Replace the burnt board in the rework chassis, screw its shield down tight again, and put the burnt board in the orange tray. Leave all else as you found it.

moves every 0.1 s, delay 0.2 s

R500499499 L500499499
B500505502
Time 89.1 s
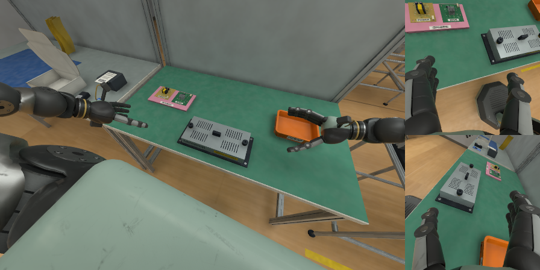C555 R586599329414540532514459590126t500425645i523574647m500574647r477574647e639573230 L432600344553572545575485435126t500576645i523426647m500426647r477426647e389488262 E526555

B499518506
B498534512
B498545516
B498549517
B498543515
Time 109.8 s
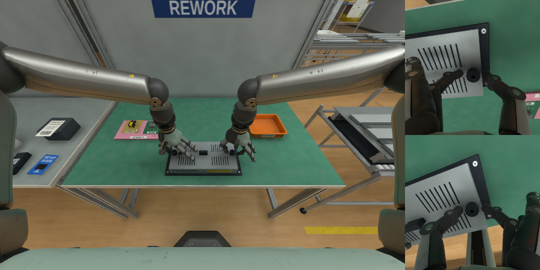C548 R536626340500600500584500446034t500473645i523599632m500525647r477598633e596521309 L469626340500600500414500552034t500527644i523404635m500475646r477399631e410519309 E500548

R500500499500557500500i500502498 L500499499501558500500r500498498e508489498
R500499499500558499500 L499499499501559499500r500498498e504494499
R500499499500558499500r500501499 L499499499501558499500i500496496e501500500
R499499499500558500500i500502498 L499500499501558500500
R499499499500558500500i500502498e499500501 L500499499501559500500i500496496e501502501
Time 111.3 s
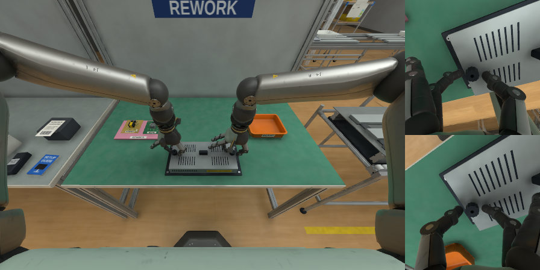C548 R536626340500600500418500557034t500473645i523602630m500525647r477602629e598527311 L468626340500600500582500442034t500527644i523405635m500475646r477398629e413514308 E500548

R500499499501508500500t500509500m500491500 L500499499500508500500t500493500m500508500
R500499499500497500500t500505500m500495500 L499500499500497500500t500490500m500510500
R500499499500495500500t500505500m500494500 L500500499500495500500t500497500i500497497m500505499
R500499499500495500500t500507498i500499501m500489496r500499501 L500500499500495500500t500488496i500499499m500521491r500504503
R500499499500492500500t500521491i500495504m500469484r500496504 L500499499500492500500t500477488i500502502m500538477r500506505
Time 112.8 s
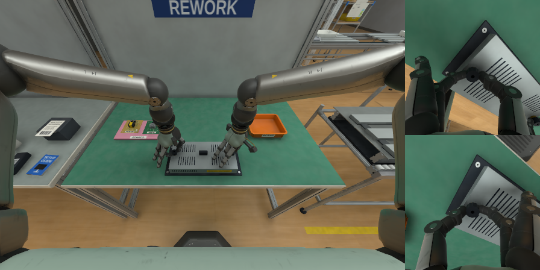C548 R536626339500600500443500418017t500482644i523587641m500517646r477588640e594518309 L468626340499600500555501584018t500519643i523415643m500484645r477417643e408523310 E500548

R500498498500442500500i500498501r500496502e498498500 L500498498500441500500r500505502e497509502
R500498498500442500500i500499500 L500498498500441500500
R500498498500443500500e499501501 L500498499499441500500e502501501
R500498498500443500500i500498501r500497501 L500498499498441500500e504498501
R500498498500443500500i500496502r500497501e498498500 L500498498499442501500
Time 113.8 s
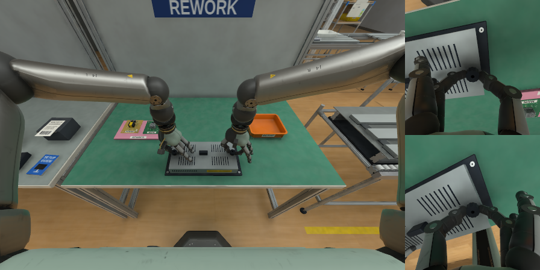C548 R536626339500600500599500489017t500482644i523582644m500517646r477579645e593516308 L469626340500600500400500504018t500519643i523414642m500484645r477423645e407528310 E500548

R501498499500443500500e502504501 L500498499499441501500
R501498499500443500500i500498501 L500498499499442501500e501501501
R500498499500442500500 L500498499499441500500e501498500
R500498499500447500500 L500498499500446500500
R501498499500467501500 L500498499500466500500
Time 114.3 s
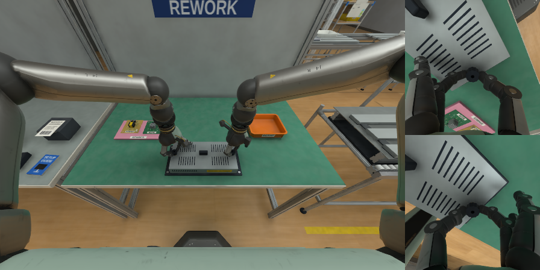C548 R536626340501600500547500588017t500482644i523578645m500517646r477578645e592514308 L468626340500600500462500408018t500519643i523414642m500484645r477423645e407527310 E500548

L500498499500488500500
R501498499500498500500
hold
hold
R500498500500499500500t500526487m500461477 L500498499500498500500t500475488i500498499m500538478
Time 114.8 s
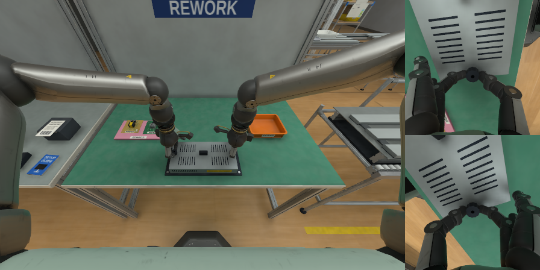C548 R536626339500600500528500596017t500482644i523578645m500517646r477578645e591512308 L468626340500600500481500402018t500519643i523414642m500484645r477423645e406529311 E500548

R500498500500497500500t500509497m500485495 L500498499500497500500t500491497i500499500m500514495
R501498499500500500500t500499500m500500501 L501498499500499500500t500501500m500500501
R501498499500507500500m500501500 L501499499500506500500m500500499
R500499499500526500500 L501499499500527500500m500500499e505493500
R500499499500545500500t500500499m500500499 L501499499501548500500t500500499i500499500m500500499
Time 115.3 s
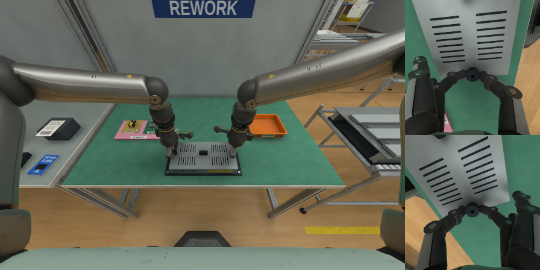C548 R536626340500600500531500595022t500479645i523578645m500519647r477578645e591513308 L469626340500600500480500402022t500521644i523415642m500482647r477423645e406529311 E500548

R501499499500555500500t500498499m500502499 L500499499501557500500t500502500i500498499m500497500r500498499
R501500499500556500500t500495500i500508496m500505500r500508496 L500499498501557500500t500504500m500496500e507491500
R500500499500556500500t500494500i500514492r500514493 L500499499501558500500
R500499499501556500500t500494500i500514492r500514492 L500499499501558500500i500495497m500497500r500493496e507489499
R500499498501557500500t500497500i500513491r500513491 L500499499501558500500i500492494m500498500r500487493
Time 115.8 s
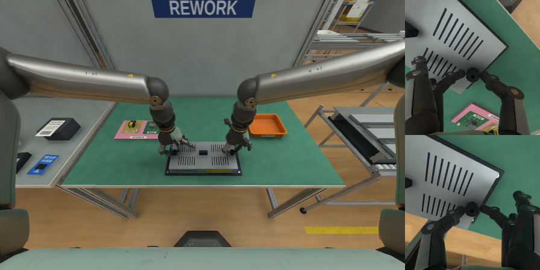C548 R536626340500600500596500528029t500476644i523583643m500523646r477584642e595519309 L469626340500600500406500465028t500524644i523413641m500478646r477421644e408523310 E500548

R500499498500557500500t500499500i500512492m500501500r500512491e502510503 L500499498501558500500t500501501i500490493m500498501r500486492
R500500498500556500500i500510493 L500499498501558499500t500501501i500493495r500484490
R499499499500556500500i500507494 L500500499501558499500r500488491e507489498
R499500498500557500500r500503497 L499500499501559500500i500492493r500491493
R500499499500557500500e500508503 L500499499501559500500i500493494r500495496e505495500
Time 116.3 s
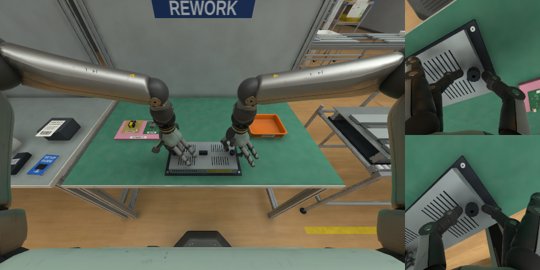C548 R536625340500600500570500429034t500473644i523601631m500525647r477601631e598524310 L469626340500600500426500568033t500526645i523405636m500475647r477403634e411517309 E500548

R500499499500556499500 L500499498501557500500i500494494
R499499499500556500500e497499501 L499499499501557500500i500496496r500499499e501500501
R500500499500557500500 L499499499501558499500i500496496e498505501
R500499499500556500500e500504501 L500499499501557499500
R499499499500556500500e498499501 L500499499501558500500i500496496e500503501
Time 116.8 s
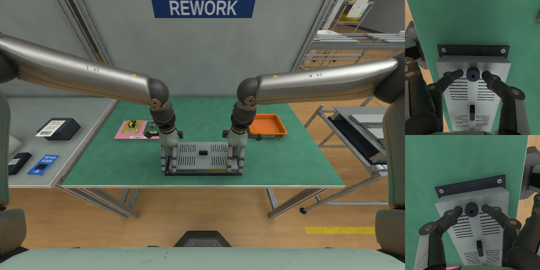C548 R536626339500600500470500405034t500473644i523602629m500525647r477602629e598527311 L468626340500600500528500596033t500526645i523402633m500475647r477398630e412516309 E500548

R500499499500555499500e497497501 L500499499501558500500
R500499499500555499500 L499500499501557499500e501501501
R500499500500557500500e499501501 L500499499501558499500e500502501
R500500500501557500500e499498500 L500499499501558500500
R500499499501556500500 L500499499502553500500t500498500i500495496m500502500e500504501
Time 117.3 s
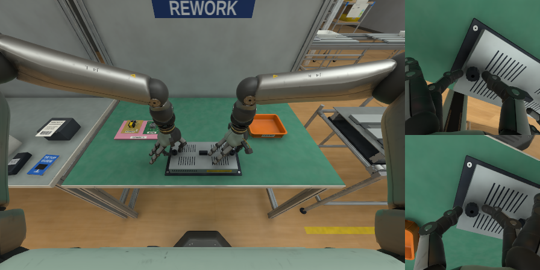C548 R536626340500600499402500481034t500473644i523602629m500525647r477602629e598527311 L468626340500600500598500518033t500526645i523402633m500475647r477398629e412516308 E500548

R500499498500556500500e500503501 L500499499501532499500t500495500m500506500
R500499499500551500500m500498500e498497500 L500500499500507500500t500492500m500509500
R500499500500531500500t500504501m500495500 L500499500500497500500t500490500m500505500
R500499499500508500500t500507501m500492500 L500499499500495500500t500495500m500506500
R500499499500497500500t500511500 L500499499500495500500t500495498m500511496
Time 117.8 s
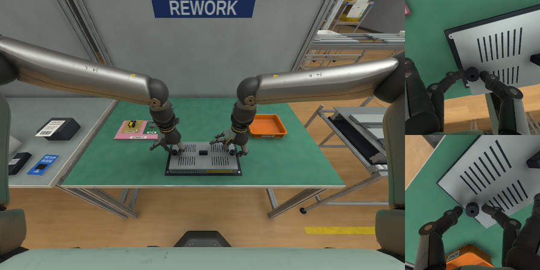C548 R536625340500600500425500566030t500474645i523602629m500522647r477602629e598526310 L468626340500600500596500472022t500520645i523399630m500480647r477398629e412516309 E500548

R500499499500495500500t500507500m500495500 L500499499500496500500t500482491i500502501m500531484r500504504
R500499499500495500500t500505500m500500499 L500499499t500470483i500505504m500546469r500506505
R500499499500492500500t500506498i500499501m500488496r500500501 L500499499500495500500t500466480i500507506m500549464r500506505
R500499499500474500500t500520491i500498502m500468484r500498502e496494500 L500498499500477500500i500506505r500506505
R499499499500455500500t500532482i500495504m500454469r500495505 L500498499500457500500i500504503r500506505
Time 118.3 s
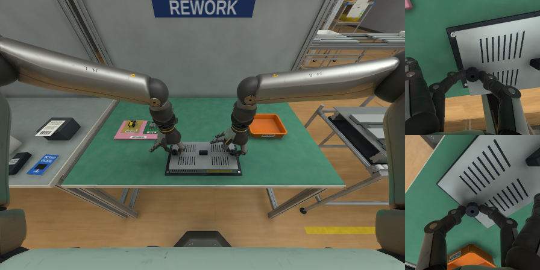C548 R536625340500600500419500558021t500480645i523602629m500519646r477603629e598526310 L468626340500600500598500479018t500519644i523405636m500483646r477403634e412517309 E500548

R499499498500447500500t500534479i500494505m500452464r500494505 L500498499499448500500i500504503r500507505
R500499498500445501500t500535480i500494505m500452465r500494505e495491499 L500498499499446500500r500507505
R500498499500445501500t500534480i500494505r500494505 L500498498499446500500
R499498498500445500500i500493505r500494505 L500498498499446500500i500502501r500504503
R499498498500445500500i500493504r500493505e492489499 L500498498499445500500e498509502
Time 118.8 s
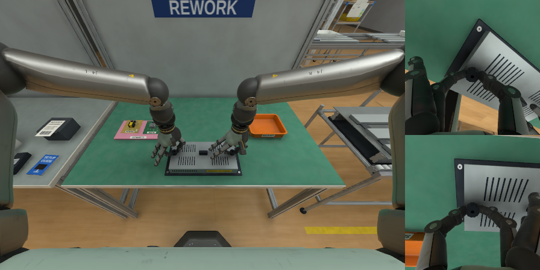C548 R536626339500600500410499457017t500482644i523594636m500517646r477595635e596521309 L468626340500600500568500573018t500518644i523410640m500483646r477411640e408523310 E500548

R500498498500445500500i500493504 L500498498499446501500r500501501
R500498498500445500500i500493504 L500498498499447501500i500502501r500499499
R500498498500445500500i500494504r500497502 L500498498500446500500i500504502
R500498498500445500500i500494503r500496502e498499500 L500498498500446500500e499505501
R500498498500446500500i500494503 L500498498499447500500i500504502e503495500
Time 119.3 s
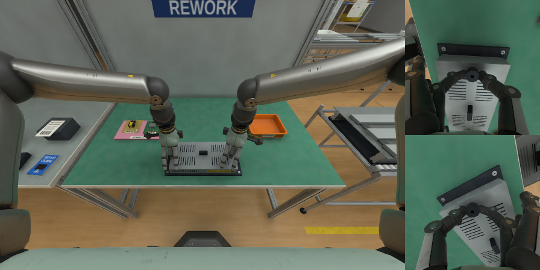C548 R536626339500600499493500400017t500482644i523584642m500517646r477588640e593516308 L469626340500600500471500596018t500518644i523414642m500483646r477415642e406528310 E500548

R500498498500446501500i500494503e500502501 L500498498499447500500i500504502
R500498498500445500500r500496502 L500498498499446500500
R500498498500445500500e498500500 L501498498499446500500i500504502e503498501
R500498498500444500500r500496502e502503501 L501498498499446500500
R501498498500445501500 L501498498499446500500e501502501
